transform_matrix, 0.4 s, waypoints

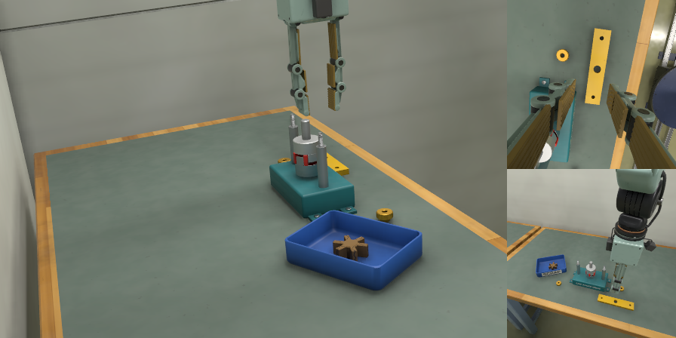R 698 -201 143, 1 2 -100, -100 1 -1, 52. Camera 1197 1045 510, -25 -90 -35, -95 30 -10
matrix: -0.009 -1.000 0.005 0.698 -1.000 0.009 0.015 -0.201 -0.015 -0.005 -1.000 0.143; gripper: 0.052

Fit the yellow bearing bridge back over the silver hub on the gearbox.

matrix: -0.009 -1.000 0.000 0.688 -1.000 0.009 0.001 -0.218 -0.001 0.000 -1.000 0.057
